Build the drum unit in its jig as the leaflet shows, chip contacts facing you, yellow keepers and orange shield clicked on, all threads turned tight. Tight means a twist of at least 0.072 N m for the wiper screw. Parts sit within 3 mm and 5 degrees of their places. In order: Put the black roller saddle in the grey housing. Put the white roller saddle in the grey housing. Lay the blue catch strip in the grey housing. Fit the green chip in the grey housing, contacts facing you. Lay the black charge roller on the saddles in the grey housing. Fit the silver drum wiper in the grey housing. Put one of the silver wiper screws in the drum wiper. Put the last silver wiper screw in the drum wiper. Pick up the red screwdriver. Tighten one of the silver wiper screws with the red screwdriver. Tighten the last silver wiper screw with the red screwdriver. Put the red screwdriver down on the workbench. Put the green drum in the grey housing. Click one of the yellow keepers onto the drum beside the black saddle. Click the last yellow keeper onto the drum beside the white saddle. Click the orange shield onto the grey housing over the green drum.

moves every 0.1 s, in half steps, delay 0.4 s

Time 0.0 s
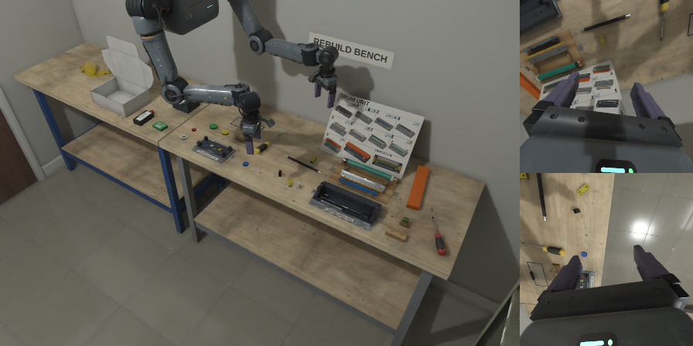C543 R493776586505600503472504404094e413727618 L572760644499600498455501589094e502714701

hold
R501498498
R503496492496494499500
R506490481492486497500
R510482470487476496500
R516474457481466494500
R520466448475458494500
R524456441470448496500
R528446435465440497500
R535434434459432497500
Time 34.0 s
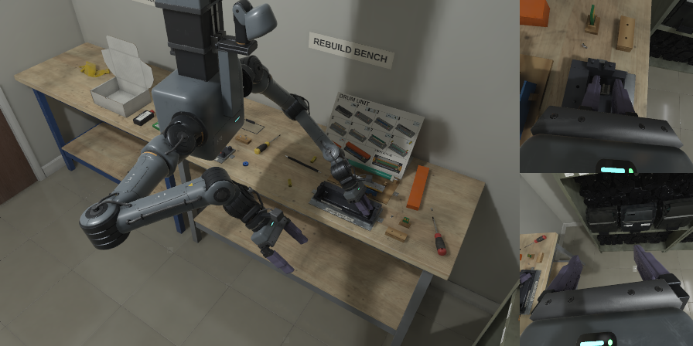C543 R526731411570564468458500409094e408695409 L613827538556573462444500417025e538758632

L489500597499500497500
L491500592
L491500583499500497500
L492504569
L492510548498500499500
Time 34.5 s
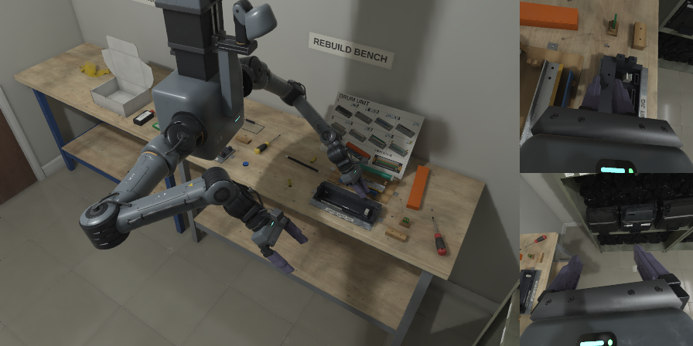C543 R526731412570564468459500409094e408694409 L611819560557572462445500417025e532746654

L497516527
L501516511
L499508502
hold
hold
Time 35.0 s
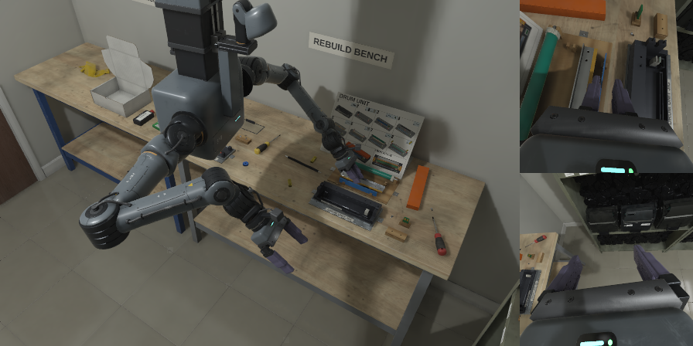C543 R526731412570564468459500409094e408694409 L609820579559571461445500417025e529737663

hold
hold
L508514494500500500494
L514528490
L509530491
L503524497
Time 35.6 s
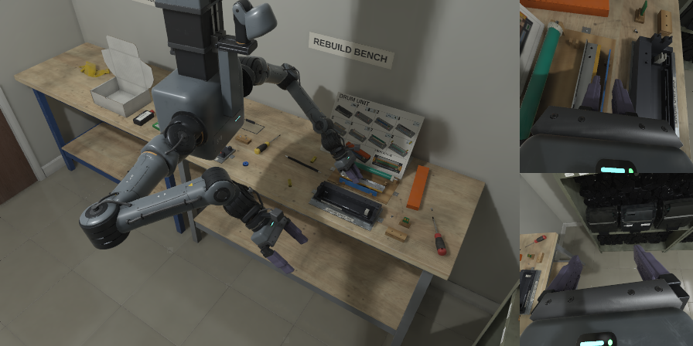C543 R526731411570564468458500409094e408694409 L609822580559571461445500417025e529738663

hold
L500504500
hold
hold
hold
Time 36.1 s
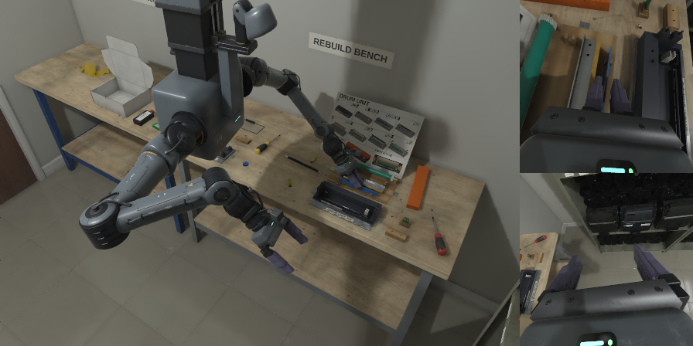C543 R526731412570564468458500409094e408694409 L611828578559571461445500417019e529743659

hold
L500500500500500500481
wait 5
L500486500
L500460500
L492440491
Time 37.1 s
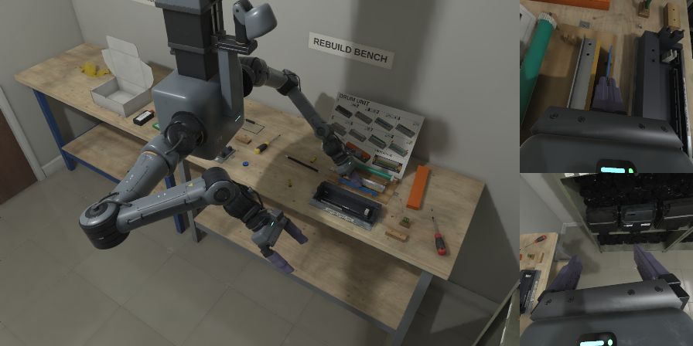C543 R526731411570564468458500409094e408694409 L611828578559571461445500417002e529743659

L481434475
L464450456
L449474439
L439492429
L438498427
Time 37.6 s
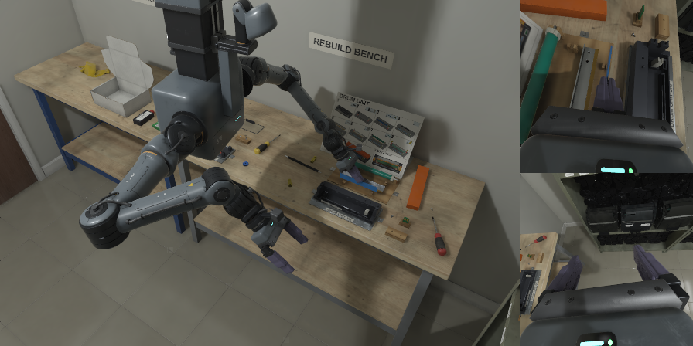C543 R526731412570564468459500409094e408694409 L609817576559571461445500417002e530737663

L443500430
L446508434
L458522448
L474538470
L489540490
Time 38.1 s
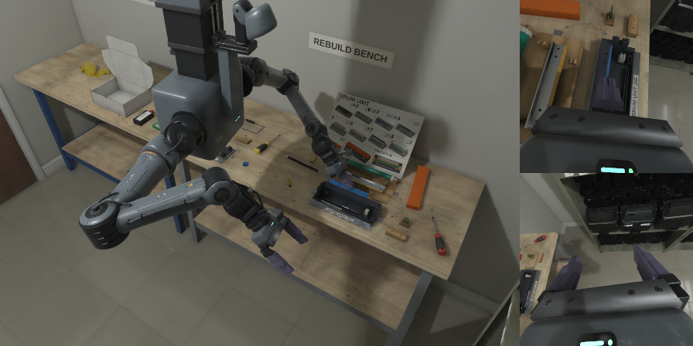C543 R526731411570564468458500409094e408694409 L593813557559571461445500417002e528745658

L497532497
L500520500
hold
hold
hold
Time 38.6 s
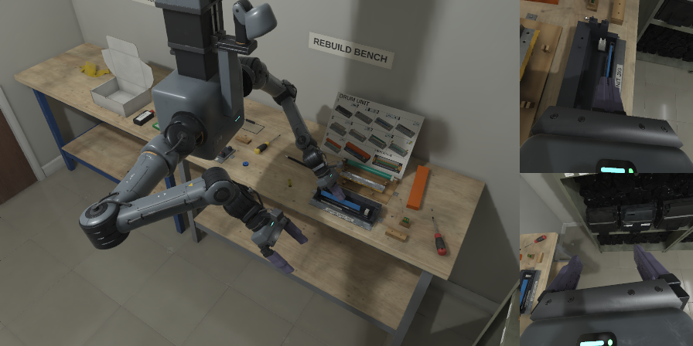C543 R526731412570564468458500409094e408694409 L586821550559571461445500417002e526752653

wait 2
L500502500
L500506500
L500508500
L500510500
L500510500
L500508500
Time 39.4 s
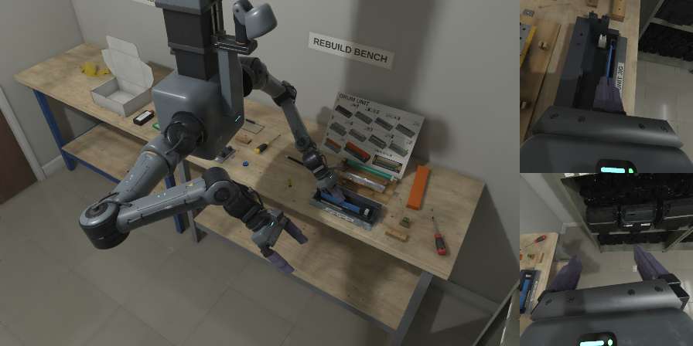C543 R526731411570564468458500409094e408694409 L586823550559571461445500417002e526753652

L500508500
L500510500
L500510500
L500510500
L500506500
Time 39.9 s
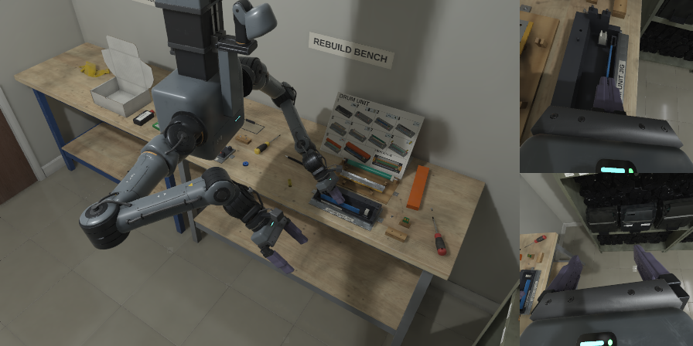C543 R526731411570564468458500409094e408694409 L586826550559571461445500417002e525754651

hold
L500500500
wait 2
L500500500502500501519
hold
L500502500500500500500
hold
